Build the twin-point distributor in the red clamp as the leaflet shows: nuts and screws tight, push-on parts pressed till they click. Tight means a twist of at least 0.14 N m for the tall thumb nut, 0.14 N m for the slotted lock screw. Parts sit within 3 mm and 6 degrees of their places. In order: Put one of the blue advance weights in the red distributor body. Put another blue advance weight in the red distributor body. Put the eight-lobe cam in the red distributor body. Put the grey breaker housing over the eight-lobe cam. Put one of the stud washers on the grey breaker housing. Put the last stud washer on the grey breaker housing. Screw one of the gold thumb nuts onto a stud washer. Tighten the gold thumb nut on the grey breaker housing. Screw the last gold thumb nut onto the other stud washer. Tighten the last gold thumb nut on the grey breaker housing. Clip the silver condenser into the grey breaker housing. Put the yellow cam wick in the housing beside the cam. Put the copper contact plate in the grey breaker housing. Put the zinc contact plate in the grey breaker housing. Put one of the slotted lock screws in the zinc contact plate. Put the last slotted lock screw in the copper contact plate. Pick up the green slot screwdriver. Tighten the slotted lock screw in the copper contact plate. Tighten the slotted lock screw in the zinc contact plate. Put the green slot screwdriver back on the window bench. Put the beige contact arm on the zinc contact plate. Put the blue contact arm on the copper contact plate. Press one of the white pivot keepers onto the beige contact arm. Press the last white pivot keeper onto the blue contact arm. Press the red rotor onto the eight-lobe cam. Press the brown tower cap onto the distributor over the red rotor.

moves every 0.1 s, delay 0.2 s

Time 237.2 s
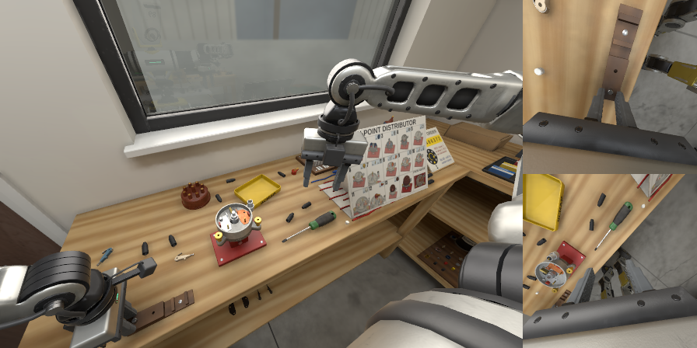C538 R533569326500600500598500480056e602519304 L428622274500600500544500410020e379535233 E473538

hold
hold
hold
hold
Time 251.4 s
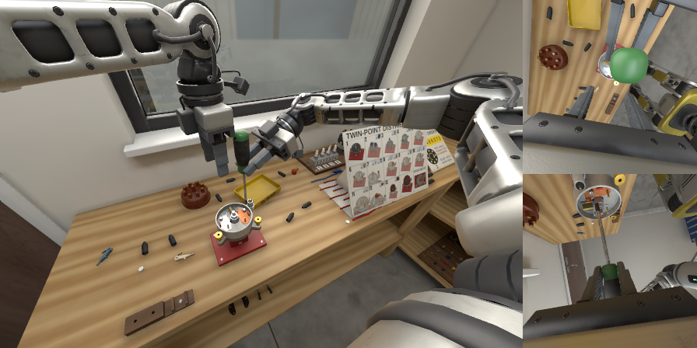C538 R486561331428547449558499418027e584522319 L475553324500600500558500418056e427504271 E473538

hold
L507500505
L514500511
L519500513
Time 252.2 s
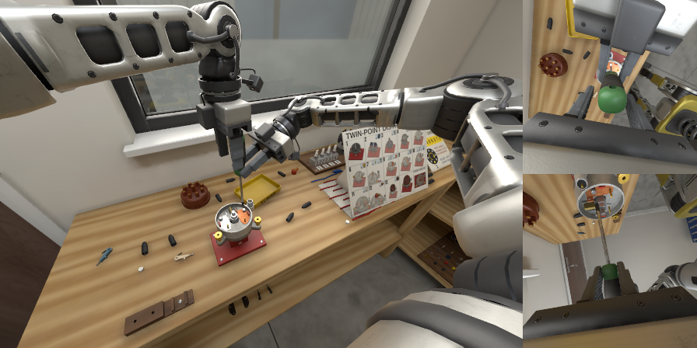C538 R485562331428546449557499418027e583522319 L483553330500600499558500418056e437506274 E473538

hold
hold
L499499500501500500460
L500499500500500500460
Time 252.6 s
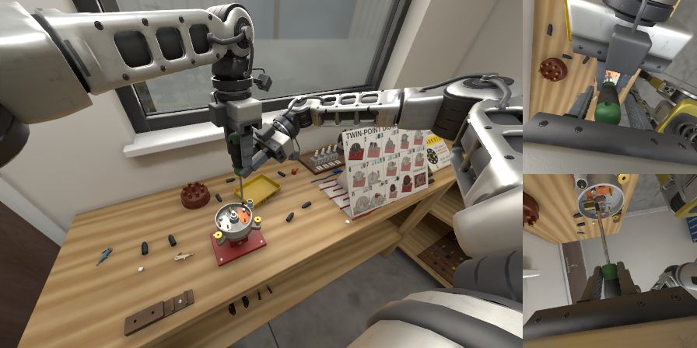C538 R485562331428546449558499418027e583522319 L487553332500600500558500418056e444507275 E473538

L500500500500500500460
L501501499500500500490
L501500499500500500490
L501500499500500500490
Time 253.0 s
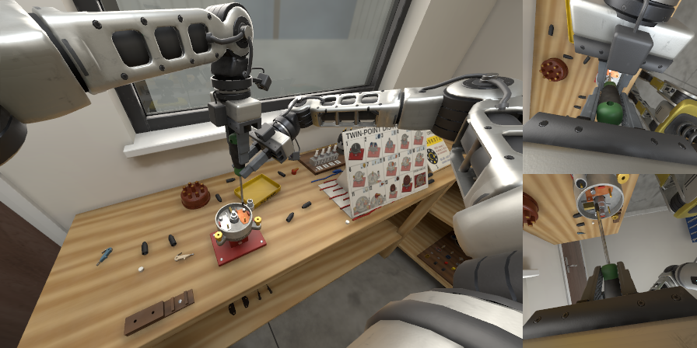C538 R485562331428546449558499418027e583522319 L486553332500600500558500418033e443507275 E473538

hold
hold
hold
hold
R500500500500500500514
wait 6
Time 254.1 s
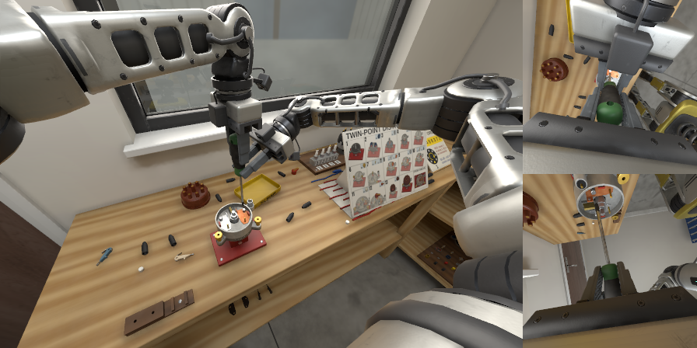C538 R485562331428547449558500418027e583522319 L487553332500600501558501418033e443507275 E473538

hold
R499505500 L499499501500491500500
R499514499499500500500 L499499501500474500500
R499522499499500501500e496506503 L500500500500461500500
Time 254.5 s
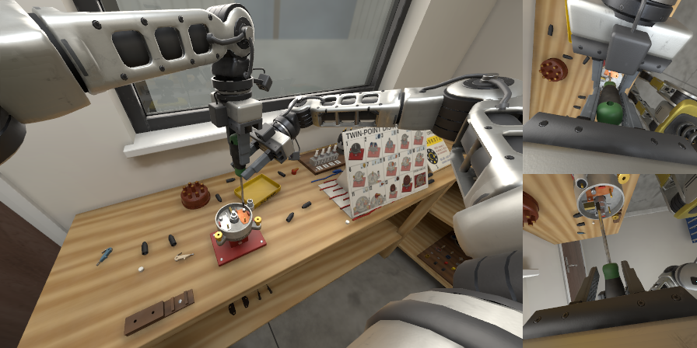C538 R485562331428546449558500418041e583522319 L487553332500600500558500418033e443507275 E473538

R499524499 L501500500500457499500
R498523498499500501500 L500500500500456500500
R498523498499501502500 L499499500500456500500
R499523499 L500499500500457500500
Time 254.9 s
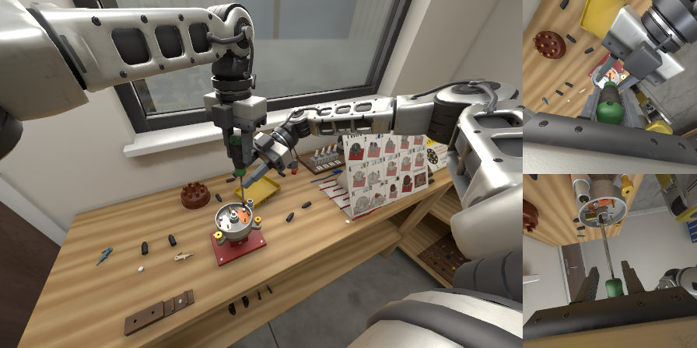C538 R484570331427545448558500418041e581524320 L487553332500600500589500455033e444506275 E473538

R499523499499500501500 L500500500500457500500
R499517499 L500503500500466500500
R500509499 L500509500500483500500
R500502500 L500510500
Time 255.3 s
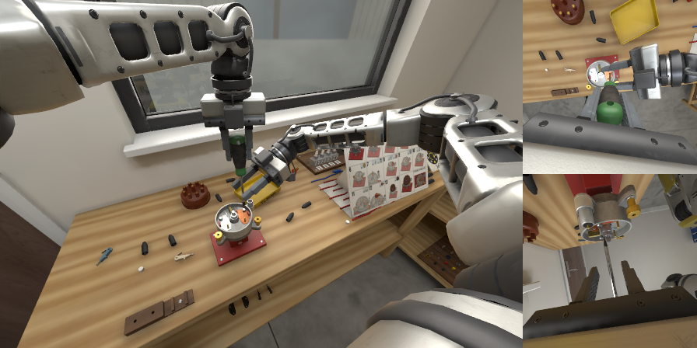C538 R484579330426543448557500418041e580529321 L487553332500600500599500517033e444504274 E473538

L500506499
L500501500500500500500
hold
hold
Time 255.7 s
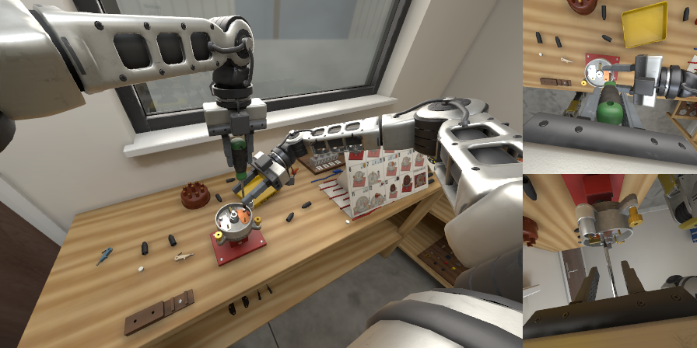C538 R484582330426543448558499418041e579531322 L487556332500600500595500531033e443505274 E473538

L499501501
L499502502
L499502502
hold
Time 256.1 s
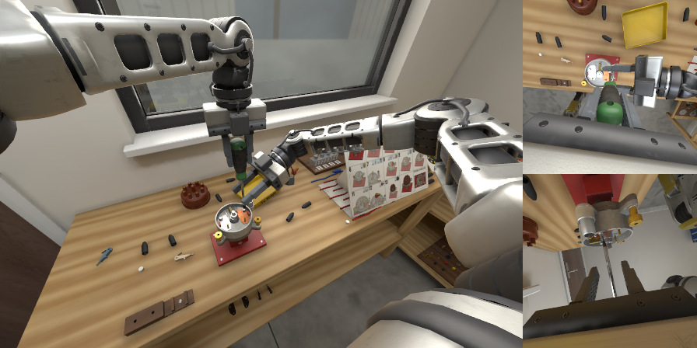C538 R484582330426543448558499418041e579531322 L486557333500600500595500531033e443505274 E473538

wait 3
L500500500
L500503500
L500505500
hold
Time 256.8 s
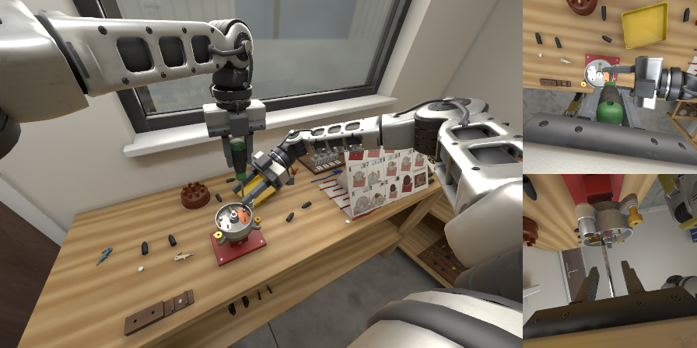C538 R484582330426543448558499418041e579531322 L486557333500600500595500531033e444506275 E473538

hold
R500500500500500501467 L500501500500521500500
R501500501 L500501500500543500500
R501500501500500500500 L500501500500552500500
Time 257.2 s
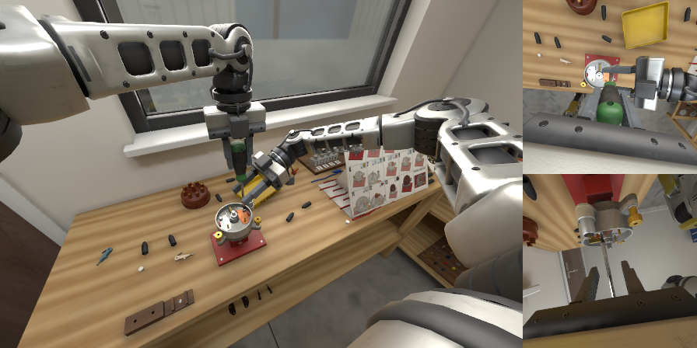C538 R484582330426543448558499418041e579531322 L486558333500600500596500529033e443506275 E473538

L500501499500553500500
R500499500500500500497 L499501499500553500500
L499501500500554501500
L499501500500554501500
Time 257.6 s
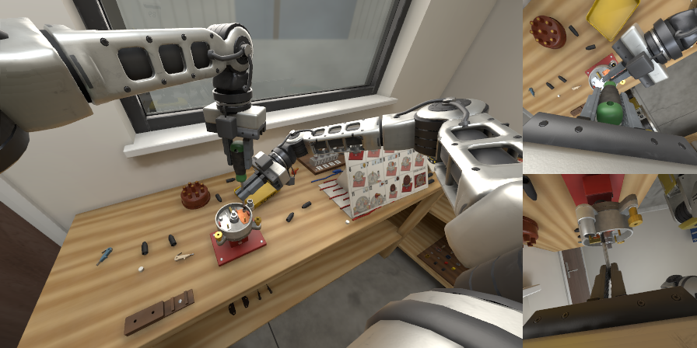C538 R484582330426542448558499418006e580531322 L487558333501600500590500456033e442508275 E473538

R500499500501499500508 L499501500500554501500
L499501500500554501500
L499501500501553501500
L499501500501553501500
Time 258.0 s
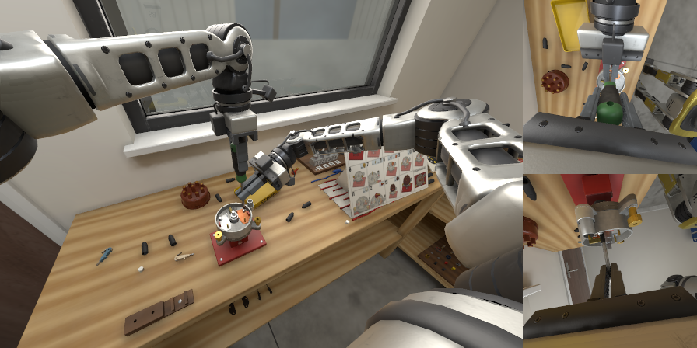C538 R484582330426542448558499418006e580531322 L487558333501600500533499406033e442510276 E473538

L499501500501553501500
L499501501501554501500
R500500501 L499502501501554501500
L499502501501553501500
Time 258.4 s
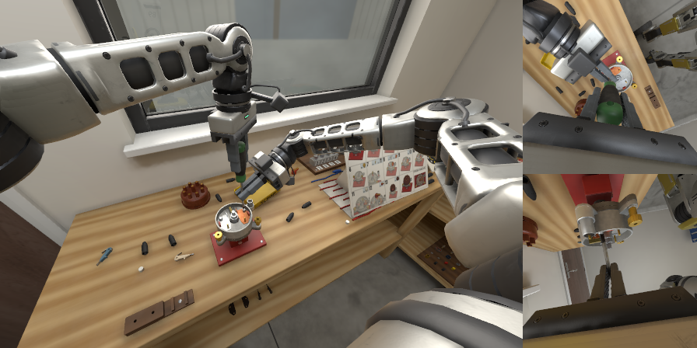C538 R484582330426543447558499418006e579531322 L487558332501600499457500410033e441512277 E473538

L500502501501553501500
L500502501501553500500
L500502501501553500500
L500502501502554500500
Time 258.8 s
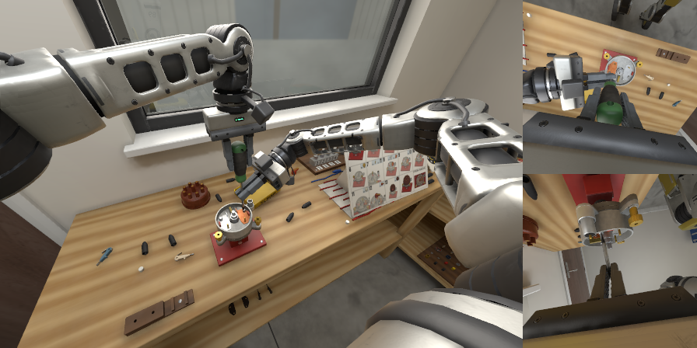C538 R484582331426543448558500418006e579531322 L486558332500600499406500465033e442514277 E473538

L501502501502550500500
L501502501501532499500
R500500499499500500500
L501502501501502499500
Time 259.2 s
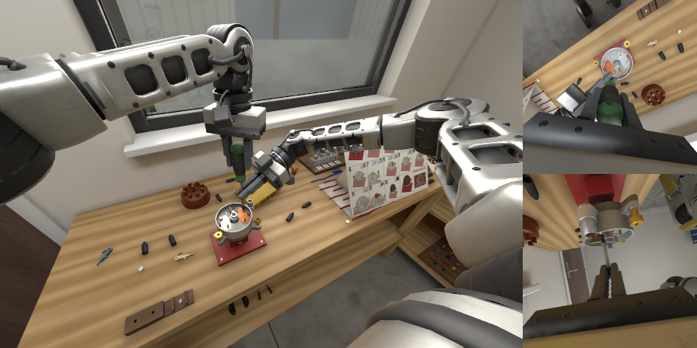C538 R484582331426543448558501418006e580531322 L486558332500600499407500536033e441515277 E473538

hold
L501502501501500499513
hold
hold
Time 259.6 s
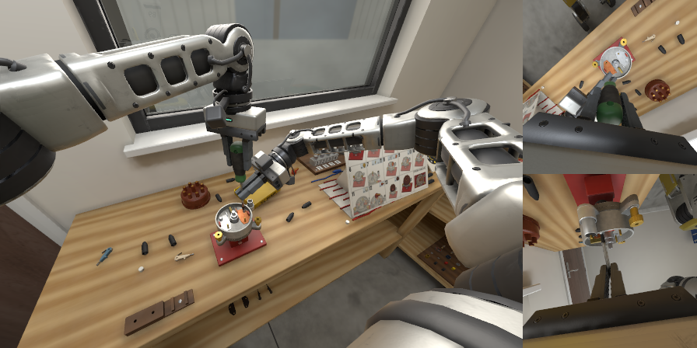C538 R484582331426543448557500418006e580531322 L486558332500600499409500540034e441515277 E473538

hold
L501499500500496500500
L501499500500478500500
L500499500500459500500e500494498
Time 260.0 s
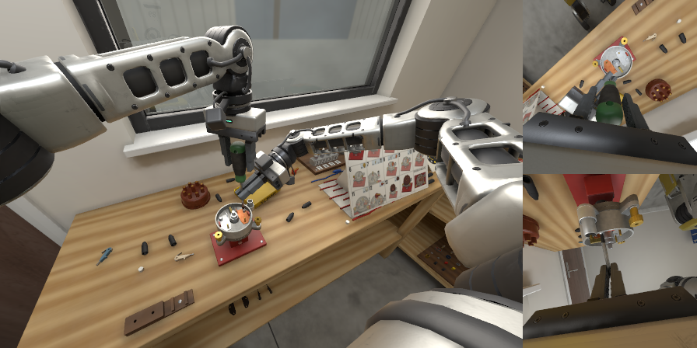C538 R484582331426543448558500418006e580531322 L486559332500600500408500540046e441515277 E473538

L500499500500449500500
L500500500500446500500
L500500499500446500500
L500500499500446500500
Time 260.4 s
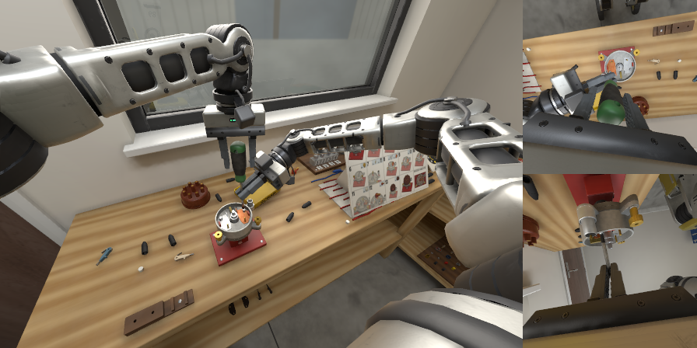C538 R484581331426543448558500418006e580530322 L487558332500600500402500482046e441513277 E473538

L500499500500446500500
L500500500500446500500
L500500500500447500500
L500499500500447500500
